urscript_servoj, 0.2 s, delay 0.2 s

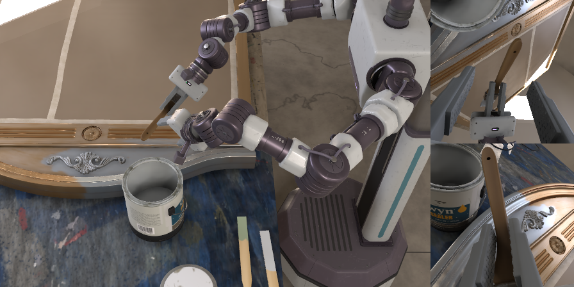R joints 70 13 -59 84 -48 -36 -130, 693 108 252, 64 57 -52, 77 -42 48, 18. L joints 97 53 -76 83 -64 14 5, 663 246 327, 48 -54 -69, 66 -30 69, 66. Torso joints 690. Camera 571 1236 1462, -2 -64 -77, -100 1 2
servoj([1.2210, 0.2242, -1.0238, 1.4726, -0.8386, -0.6203, -2.2762]) # right
rq_move(212) # right
servoj([1.6857, 0.9214, -1.3307, 1.4454, -1.1172, 0.2466, 0.0931]) # left
rq_move(92) # left
set_torso([0.690])

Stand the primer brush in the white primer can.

servoj([1.2633, 0.2760, -1.0679, 1.5226, -0.8144, -0.5262, -2.4676]) # right
rq_move(255) # right
servoj([1.6229, 0.7707, -1.3577, 1.2640, -1.0748, 0.2378, 0.1275]) # left
